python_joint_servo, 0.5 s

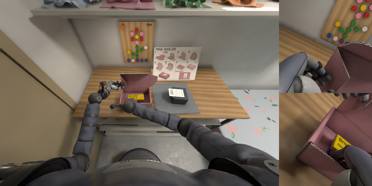R joints 36 5 -72 90 3 -84 70, 467 74 800, -5 0 -100, 100 3 -5, 52, tips 15 13 125, 21 80 126, 4 80 126, -13 81 122, -27 83 109. L joints 5 9 -3 106 35 -47 47, 584 130 932, 36 -80 -47, -91 -41 0, 14, tips 15 -31 125, 21 -60 125, 4 -60 125, -13 -60 122, -27 -62 109. Torso joints 745. Base. Head 0 53. Camera 123 0 1449, 61 0 -79, 0 -100 0
right.servo_j([0.620, 0.088, -1.248, 1.566, 0.060, -1.473, 1.226])
right.gripper.move(0.052)
right.move_thumb(0.015, 0.013, 0.125)
right.move_index(0.021, 0.080, 0.126)
right.move_middle(0.004, 0.080, 0.126)
right.move_ring(-0.013, 0.081, 0.122)
right.move_little(-0.027, 0.083, 0.109)
left.servo_j([0.092, 0.156, -0.053, 1.842, 0.608, -0.813, 0.818])
left.gripper.move(0.014)
left.move_thumb(0.015, -0.031, 0.125)
left.move_index(0.021, -0.060, 0.125)
left.move_middle(0.004, -0.060, 0.125)
left.move_ring(-0.013, -0.060, 0.122)
left.move_little(-0.027, -0.062, 0.109)
torso.move(0.745)
base.move(0.000, 0.000, 0.000)
head.move(0.000, 0.919)

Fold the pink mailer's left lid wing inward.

right.servo_j([0.619, 0.087, -1.246, 1.555, 0.072, -1.469, 1.220])
right.gripper.move(0.053)
right.move_index(0.021, 0.081, 0.126)
right.move_middle(0.004, 0.082, 0.126)
left.servo_j([0.091, 0.119, -0.070, 1.849, 0.497, -0.797, 0.894])
left.gripper.move(0.011)
left.move_thumb(0.015, -0.034, 0.124)
left.move_index(0.021, -0.059, 0.126)
left.move_middle(0.004, -0.060, 0.126)
